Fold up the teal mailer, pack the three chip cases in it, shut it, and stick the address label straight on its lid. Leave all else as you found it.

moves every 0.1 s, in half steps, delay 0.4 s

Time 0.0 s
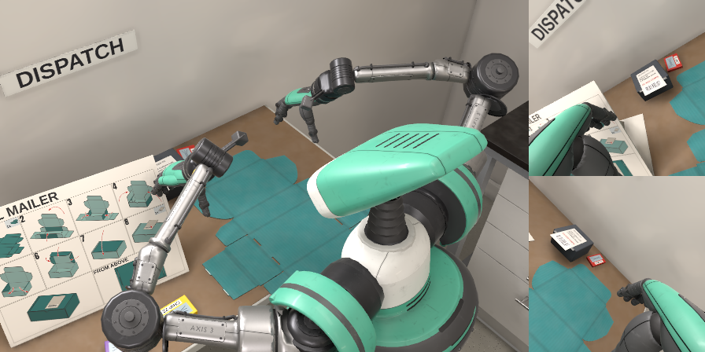C543 R522724534500600501423500564096t515488623i521606624m504606625r487607622l472604602e627677520 L459727475501600500577499436096t515512623i521394624m504394625r487393622l472396602e448705383

hold
R502494499 L502494499
R502480499e502476493 L502480499e503506508
R502462499501500502500e503452488 L502462499501500502500e508504511
R503448498e504436485 L503448498e511490512
R503444498e502436486 L503444498e512482513
R502450499e499440488 L502452499e512480509
R498456501e498444491 L498458501e512478506
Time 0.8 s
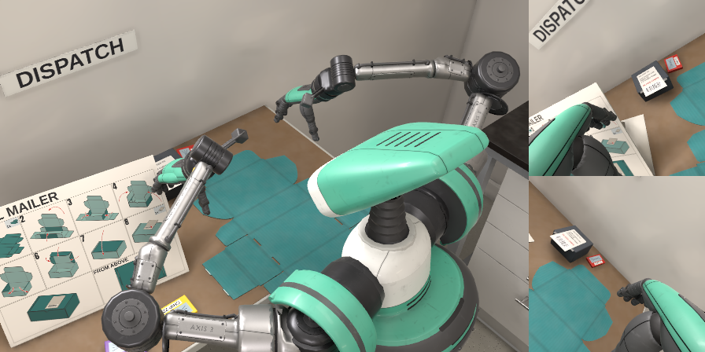C543 R522721534500600501423499564096t515488623i521606624m504606625r487607622l472604602e628675520 L459724475501600500577499436096t515512623i521394624m504394625r487393622l472396602e449706384

R498462501e500446493 L498462501e512476503
R498458501e498444491 L498458501e512472503
R500458500e500446493 L500458500e511474505
R500460500e498450494 L500460500e512478506
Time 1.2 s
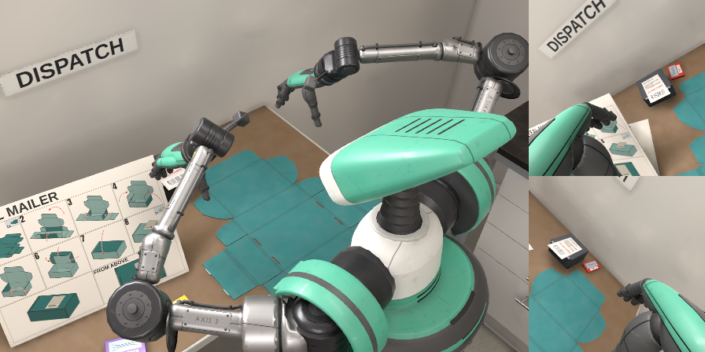C543 R523711533499600501423499564096t515488623i521606624m504606625r487607622l472604602e628662516 L460714474500600500577500436096t515512623i521394624m504394625r487393622l472396602e451702387

R500464503e496452495 L500466500499500498500e513484508
R500474503e496454498 L498474501e515490507
R498488501e497470500 Le512502506
Re497488500
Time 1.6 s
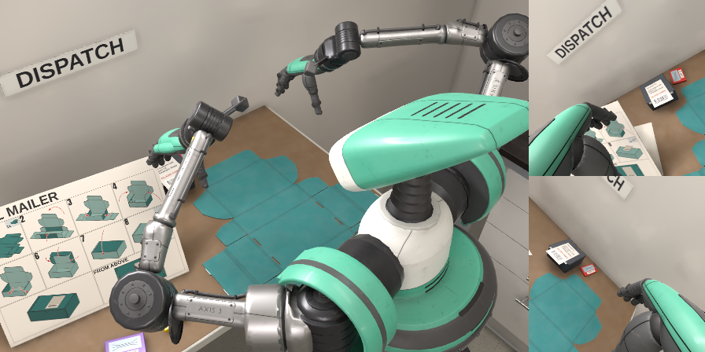C543 R523701533500600501423499564096t515488623i521606624m504606625r487607622l472604602e628650515 L459704474500600500577500436096t515512623i521394624m504394625r487393622l472396602e454697388

R500504500499500498500
L500498500
hold
hold
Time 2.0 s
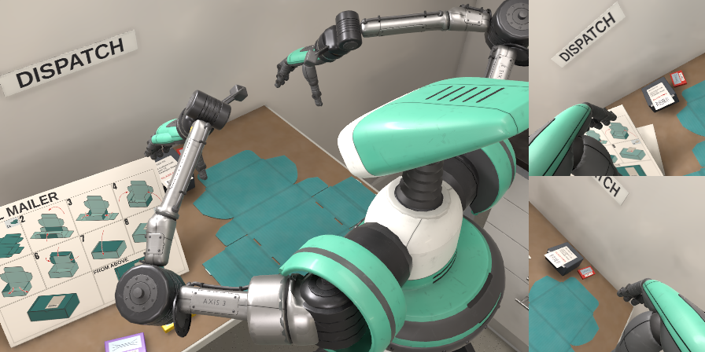C543 R522696534500600501423499564096t515488623i521606624m504606625r487607622l472604602e627641514 L459700474501600499576499436096t515512623i521394624m504394625r487393622l472396602e456694389

B498497498
L500498500 B495490495
B492481490
B488473486
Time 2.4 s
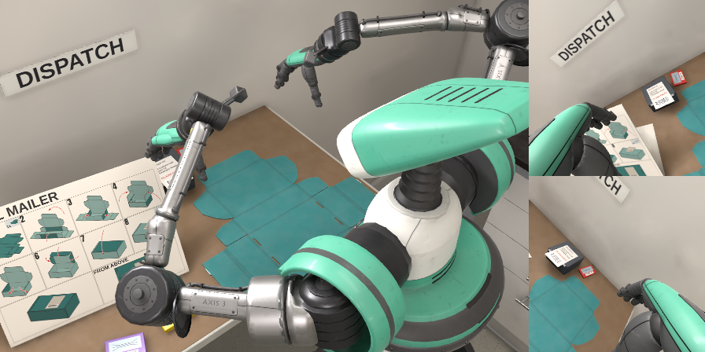C543 R522697534500600500423500564096t515488623i521606624m504606625r487607622l472604602e627641514 L459700475501600499576499436096t515512623i521394624m504394625r487393622l472396602e457695389

B484467482
B482462480
B481459478
B480458478
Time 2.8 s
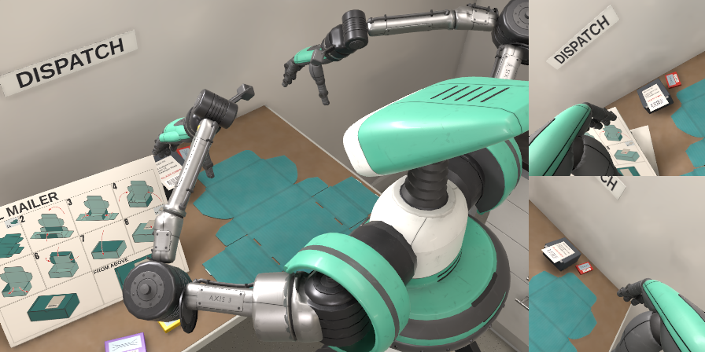C543 R527696535501600501424500565096t515488623i521606624m504606625r487607622l472604602e632641515 L463701477501600500576499435096t515512623i521394624m504394625r487393622l472396602e460695393

B480459478
B482461480
B484466482
B487472485
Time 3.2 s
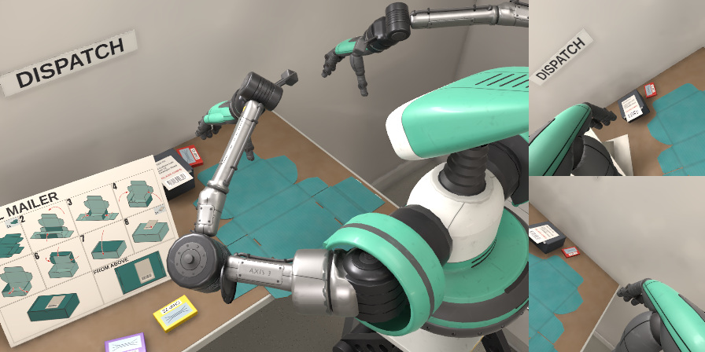C543 R551697545500600501428500569096t515488623i521606624m504606625r487607622l472604602e654641518 L484700491501600499572499430096t515512623i521394624m504394625r487393622l472396602e475695406

B490479488
B494487493
hold
hold
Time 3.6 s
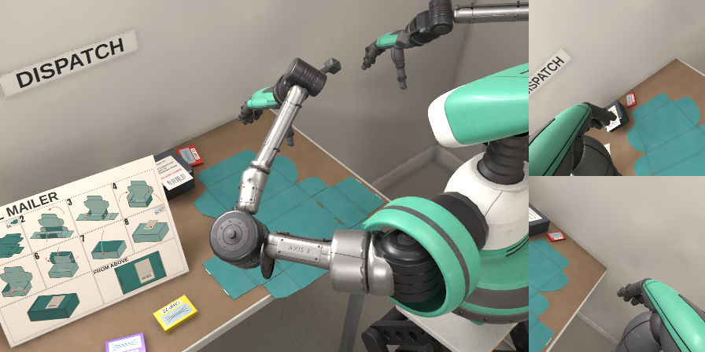C543 R579697554500600500433500574096t515488623i521606624m504606625r487607622l472604602e677641520 L508700504500600499567499426096t515512623i521394624m504394625r487393622l472396602e491695419

hold
hold
hold
hold
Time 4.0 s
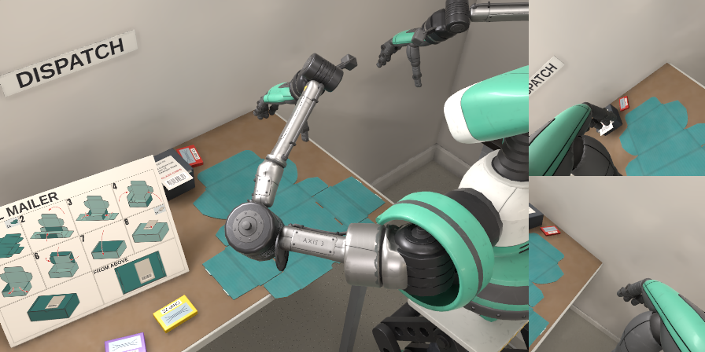C543 R586697556500600500434500575096t515488623i521606624m504606625r487607622l472604602e686641520 L514700507500600499566499424096t515512623i521394624m504394625r487393622l472396602e498695424

hold
hold
hold
hold
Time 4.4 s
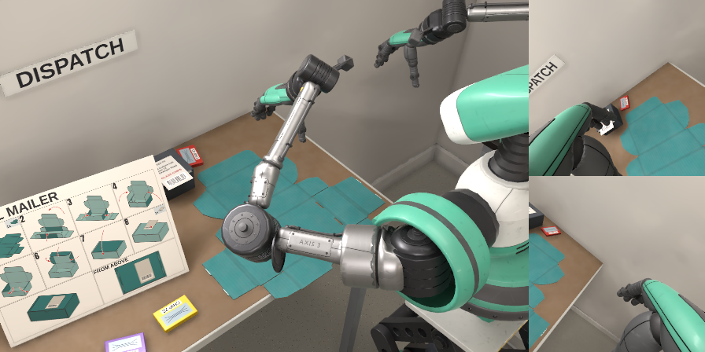C543 R584697556500600501434500575096t515488623i521606624m504606625r487607622l472604602e685641520 L513700507501600499566499425096t515512623i521394624m504394625r487393622l472396602e497695423

Li499500500m500510500r500504501
Li497500500m500534493r500524499l501512505
Li495500500m501555471r501558481l504543504
Li495500500m502550457r502561455l507563481
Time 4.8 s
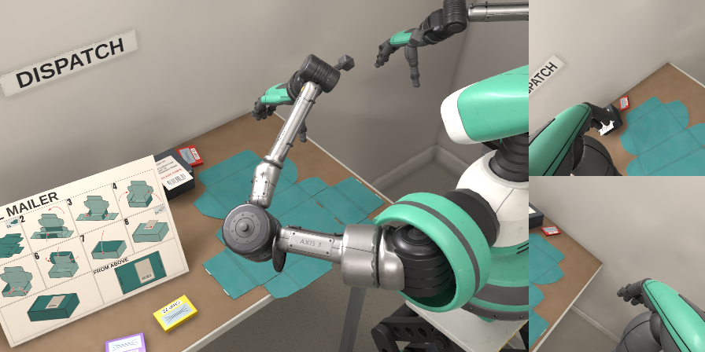C543 R585697556500600501434500575096t515488623i521606624m504606625r487607622l472604602e685641520 L513700507500600499566499425096t515512623i521394624m504394625r487393622l472396602e498695424

Lm502529460r503540449l506551455
Lm501509478l503524457
Lm500503492
Lm500501495l500500494
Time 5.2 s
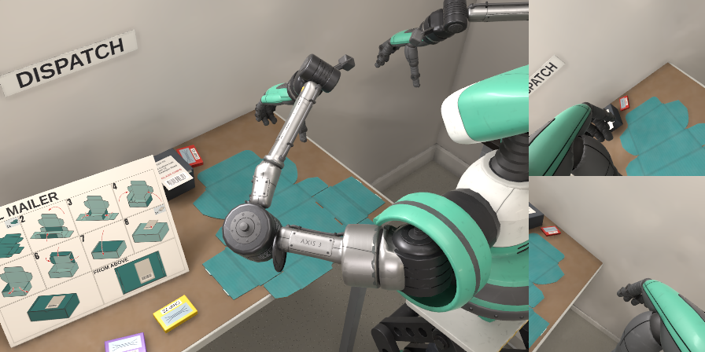C543 R585697556500600501434500575096t515488623i521606624m504606625r487607622l472604602e685641520 L513700507500600499566499425080t515512623i517395624m505439609r488435614l474423609e497695424

Lm500500496r500500496l500500496
Ri499500500m500495500r500499500
Ri497500500m500471496r500482501l500495503 Lr500500498
Ri495500500m501446477r501452490l503467506 Lr500500499
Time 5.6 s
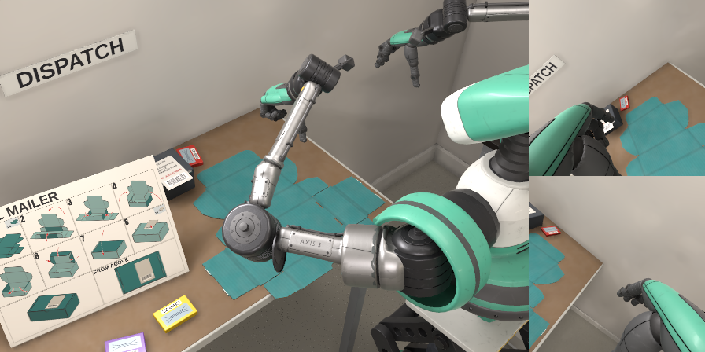C543 R585697556500600501434500575096t515488623i521606624m504606625r487607622l472604602e685641520 L513700507500600499566499425072t515512623i515395624m506457578r490460570l478461563e497695424

Ri495500500m502446460r502437461l507440489
Rm502467454r502454449l507441461
Rm501488470r502480458l502468454
Rm500499488r501497482l501493467
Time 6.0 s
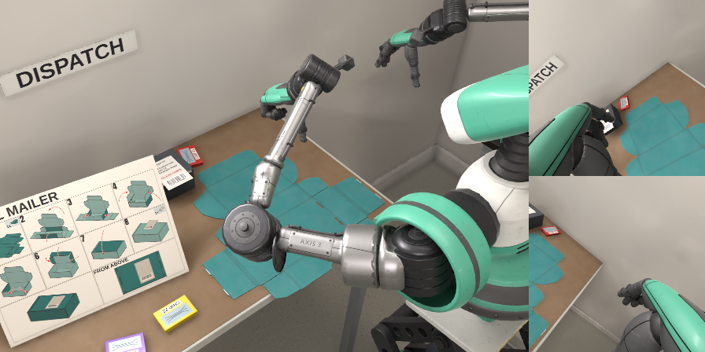C543 R585697556500600501434500575094t515488623i519606624m504589624r487597623l472602604e685641520 L513700507500600499566499425072t515512623i515395624m506456575r490460566l478461560e497695424

Rm500499496l501501490
Rr500500495l501500496
R502500503
R510500510r500500498
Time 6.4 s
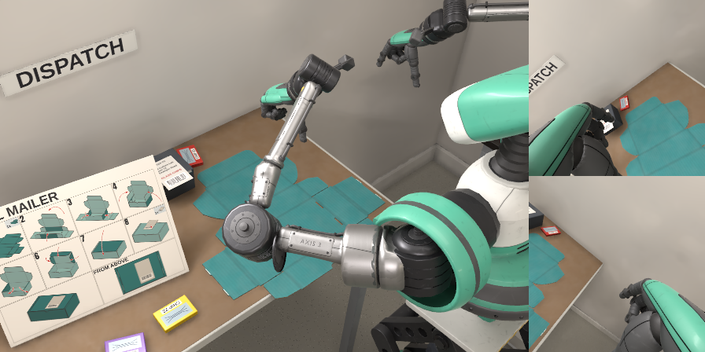C543 R585697556500600501434500575072t515488623i515605624m506544576r490540572l478538567e685641520 L513700507500600499566499425072t515512623i515395624m506456575r490460566l478461560e497695424

R524500522498500501500r500500499
R539500533497500502500e530528498
R552506544497498502500e539538496
R560514548495496504500e543552498
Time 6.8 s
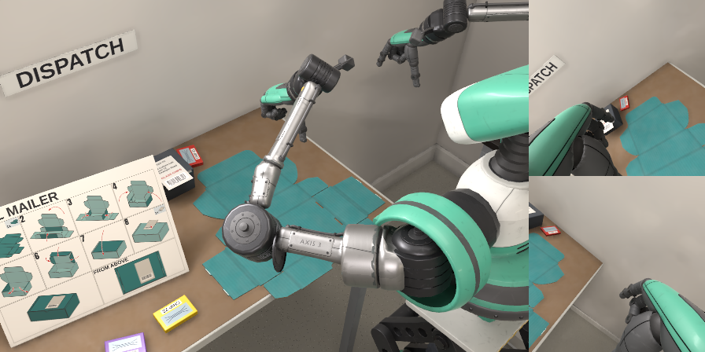C543 R585697556500600501434500575072t515488623i515605624m506543574r490540567l479539561e685641520 L513700507500600499566499425072t515512623i515395624m506456575r490460566l478461560e497695424

R563528548492492503500e543566501
R558542545491486504500e539584506
R546560536489480505500e531594509
R529574523488472507500e519600513
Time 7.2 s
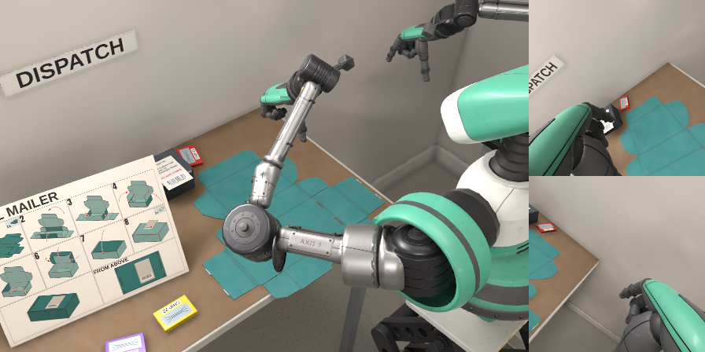C543 R594698564499600498433500575072t515488623i515605624m506543574r490540566l479539560e691647520 L513700507501600499566499424072t515512623i515395624m506456575r490460566l478461560e497695423

R506586508489462508500e503610520
R477592492490454510500e485612526
R447594475494446512500e465606530
R419588457498438514500e446598535
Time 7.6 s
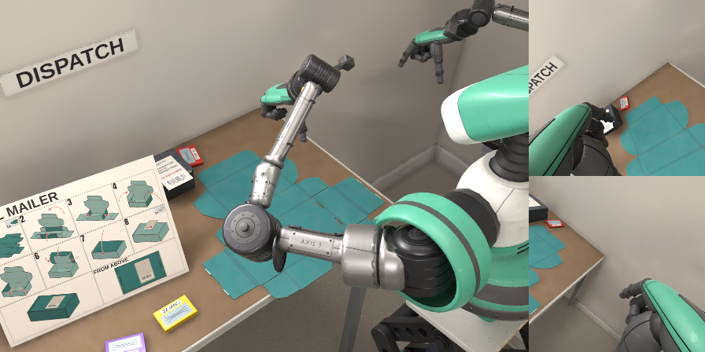C543 R604706572496600492427503568072t515488623i515605624m506543574r490540566l479539560e700665521 L513700507500600500566499424072t515512623i515395624m506456575r490460566l478461560e497695423

R401578443502432513500e432588535
R390562432506430515500e417572536
R387550424511432515500e410556533
R391540419513434515500e408540530
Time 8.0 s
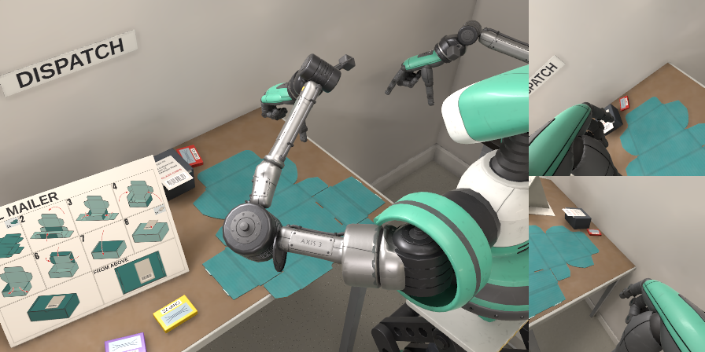C543 R599727569493598481407500536072t515488623i515605624m506543574r490540566l479539560e697687526 L513700507500600499566499425072t515512623i515395624m506456575r490460566l478461560e497695423

R399528420515438514500e412524525
R414520427515444511500e418514520
R431514436514452509500e430506516
R447510447512460509500e445502510
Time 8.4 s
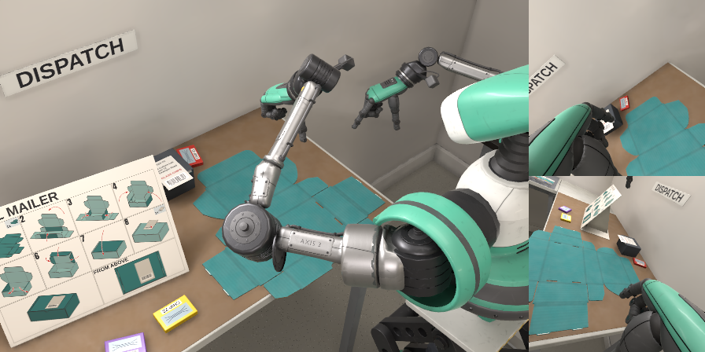C543 R575740555492598482402490486072t515488623i515605624m506543574r490540566l479539560e680704534 L513700507500600499566499425072t515512623i515395624m506456575r490460566l478461560e497695424

R463504463510472507500e460498507
R478502477506484505500e478498504
hold
R500498497500498500500
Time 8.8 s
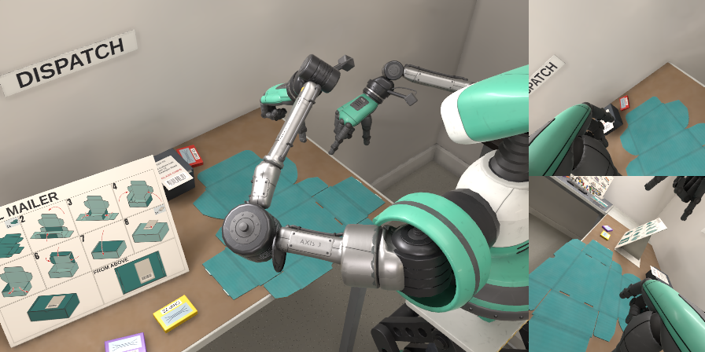C543 R558745540491599489416486448072t515488623i515605624m506543574r490540566l479539560e662707539 L513700507500600499566499425072t515512623i515395624m506456575r490460566l478461560e497695423

hold
hold
R500500500
hold
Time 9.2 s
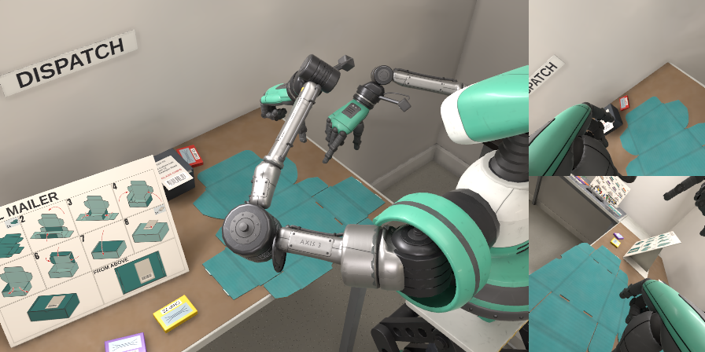C543 R554745536489599491422486438072t515488623i515605624m506543574r490540566l479539560e656707539 L513700507500600499566499425072t515512623i515395624m506456575r490460566l478461560e497695424

R498502501t500505502i500489502 L494508492501510502500t500495502i500511502
R495506504t500511502i500483500 L483524480504530502500t500489502i500517500
R491510504t500511501i500484497 L473536470505546504500t500489501i500516497
R489512505t500511500i500488490 L470540465505550504500t500489500i500512490
R489512505t500509496i501489483 L470542465507550502500t500491496i501511483
R490512507t500510490i501489486 L470544470507550502500t500490490i501511486
